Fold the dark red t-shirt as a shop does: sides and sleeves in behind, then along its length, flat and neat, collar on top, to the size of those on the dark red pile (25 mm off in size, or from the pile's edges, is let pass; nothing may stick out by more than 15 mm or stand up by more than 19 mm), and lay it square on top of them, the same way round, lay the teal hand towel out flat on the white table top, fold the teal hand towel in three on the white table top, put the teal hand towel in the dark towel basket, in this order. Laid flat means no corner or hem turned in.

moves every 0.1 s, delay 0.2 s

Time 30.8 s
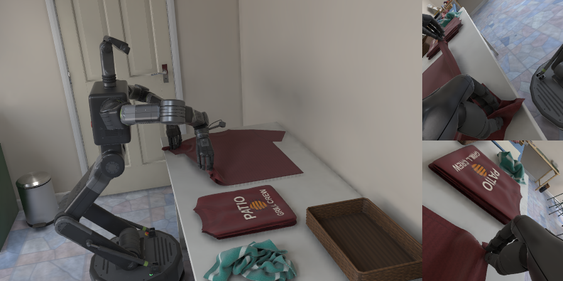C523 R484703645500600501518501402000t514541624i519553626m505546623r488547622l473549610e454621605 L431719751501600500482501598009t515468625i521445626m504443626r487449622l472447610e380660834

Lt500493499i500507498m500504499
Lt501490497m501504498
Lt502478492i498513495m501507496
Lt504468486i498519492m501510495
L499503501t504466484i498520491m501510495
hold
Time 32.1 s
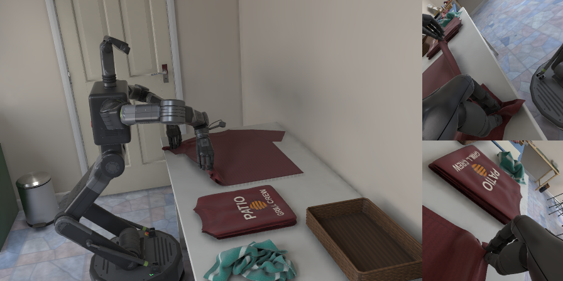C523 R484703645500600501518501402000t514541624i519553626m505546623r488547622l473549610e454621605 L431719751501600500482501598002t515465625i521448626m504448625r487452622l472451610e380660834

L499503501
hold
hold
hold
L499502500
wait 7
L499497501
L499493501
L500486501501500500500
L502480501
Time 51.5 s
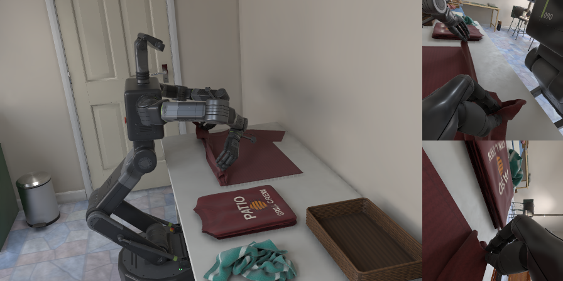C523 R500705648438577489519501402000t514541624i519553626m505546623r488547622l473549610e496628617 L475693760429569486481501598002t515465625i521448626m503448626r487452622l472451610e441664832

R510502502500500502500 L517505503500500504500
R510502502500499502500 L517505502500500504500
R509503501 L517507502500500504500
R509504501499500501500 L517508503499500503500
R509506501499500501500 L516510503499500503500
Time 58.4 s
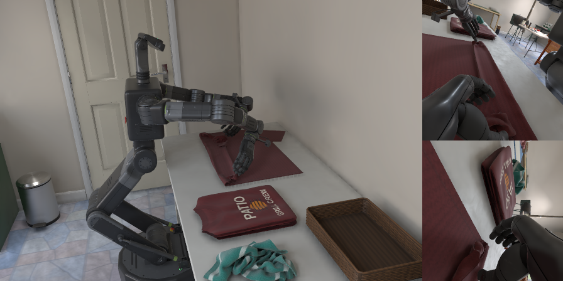C523 R516708650436576488518500402056t515511625i521582625m504582626r487582622l472585609e501632628 L505702765421560486482500598063t515492624i521414625m504415625r488414622l473413610e467665808

R501480502502500490500 L502478508502500486500
R501481503501500490500 L501480509502500486500
R501481503501500489500e494483493 L500481510502500486500
R501482505502500489500 L499481511502500486500
R501482507502500490500 L499482513502500486500
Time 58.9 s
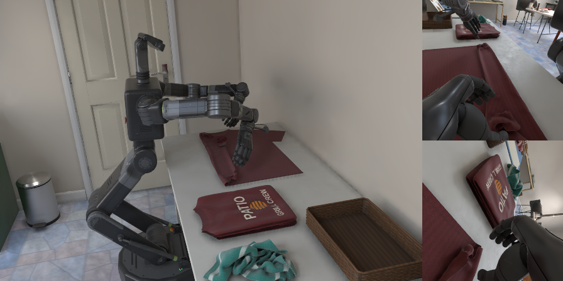C523 R518698651451586490518499402056t515511625i521582625m504582626r487582622l473585609e498624622 L507691769439578488481500598063t515492624i521414625m504415625r488414622l473413610e461659818

R500483509502500490500e496484500 L499484514502500486500
R500483510502500489500e496479503 L499484515502500486500e486488517
R500484511501500489500e497481505 L498485517503500486500
R500485512501500490500 L497486518502500486500
R500486513502500490500 L497488518502500486500
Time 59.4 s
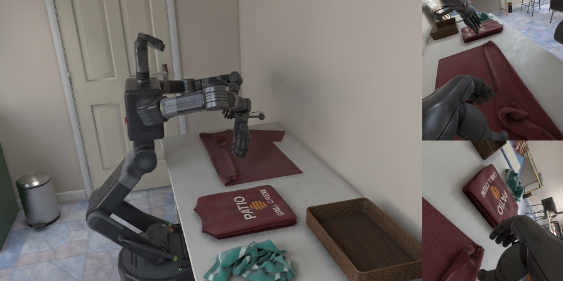C523 R519690656469595494519500402056t515511625i521582625m504582626r487582622l472585609e495615621 L508683777461592492481500598063t515492624i521414625m504415625r488414622l473413610e454653827

R500487513502500490500 L497489519502500486500
R500488513502500491500 L496491518502500488500
R499490512502500492500 L496493517502500489500
R500493509501500494500 L497496513502500492500
R500495506501500495500 L498497508501500495500
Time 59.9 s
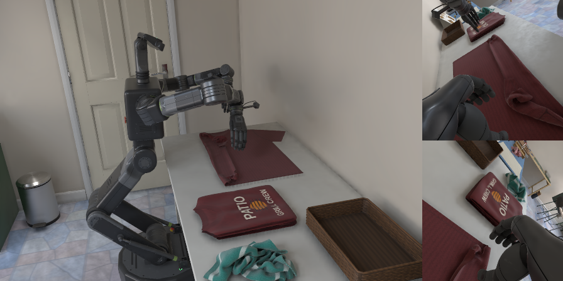C523 R520684663486599497518500402056t515511625i521582625m504582626r487582622l472585609e494609622 L507678787484599497481500598063t515492624i521414625m504415625r488414622l473413610e444649835

L499498503500500497500
hold
hold
hold
hold
hold
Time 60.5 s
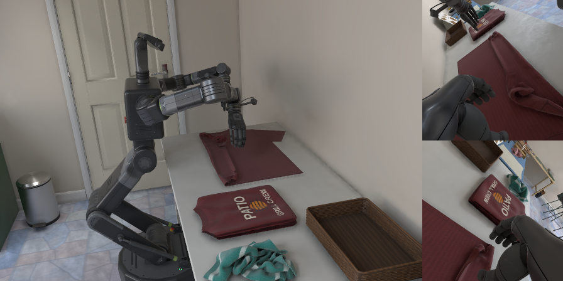C523 R520682666491600498518500402056t515511625i521582625m504582626r487582622l472585609e494608623 L507677790491600498481500598063t515492624i521414625m504415625r488414622l473413610e439649837

R498499499
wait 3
Li499499501m500501500
Lt500505501i498494501m500511498r500507499l500501500
Lt500512501i496488501m501533479r500527489l502518500
Lt500517499i495487499m502538461r502543466l506542485
Lt500515498i496487497m502527456r502536450l506546462
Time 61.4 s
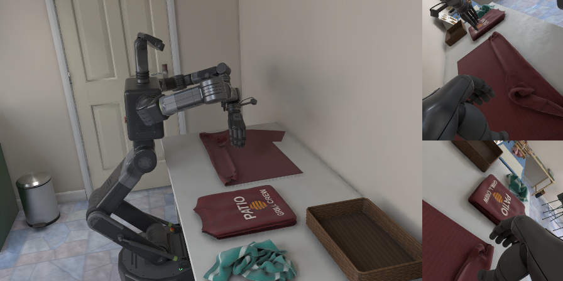C523 R520682665491600498518500402056t515511625i521582625m504582626r487582622l473585609e494608623 L507677790491600498481500598064t515493624i520412626m504417625r488416621l473413610e439649837

Lm501510471r502517458l503527454
Ll500506469
Lm500501495l500499485
Lr500500498l501500497
Ll501500498
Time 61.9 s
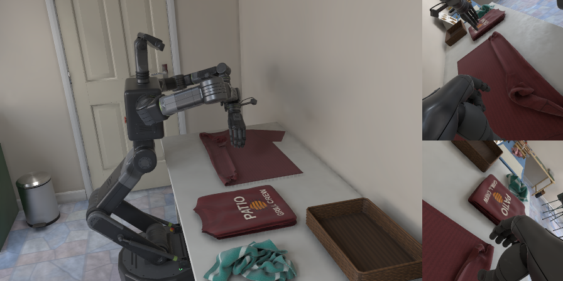C523 R520682665491600498518500402056t515511625i521582625m504582626r487582622l472585609e494608623 L507677790491600498481500598072t515512623i515395624m506456577r490460568l478461566e439649837

Ll501500498
hold
Lt500494502i500506502
L498500497t500488502i500513502
L497502495t500489501i500517501
L495505493t500489500
L494508492501500499500t500491500i500510500
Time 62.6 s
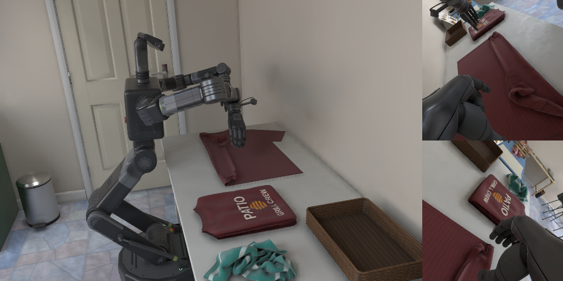C523 R520682665491600498518500402056t515511625i521582625m504582626r487582622l472585609e494608623 L507678790491600498481500598059t515504625i515404626m506457574r490460566l479461560e439649837

L493510490501500498500t500490500i500512500
L492512487t500489500i500512500
L491512486500500498500t500490500i500505500
L491512487t500491500i500504500
L491513488500500499500t500498500i500506500
